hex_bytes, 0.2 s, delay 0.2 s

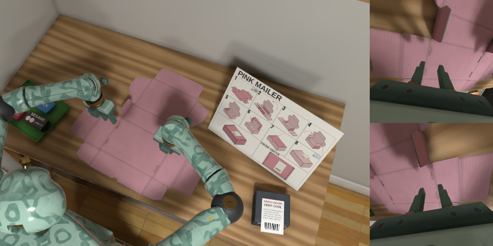R -72 1195 495, -19 98 10, 86 21 -47, 33. L -296 1195 616, 20 97 -11, 85 -22 -47, 33. Base. Camera 2100, 0 89 45, 100 0 0

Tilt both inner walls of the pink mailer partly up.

792A608237877EB80DB3B79759782087C8077F8B3B800801803
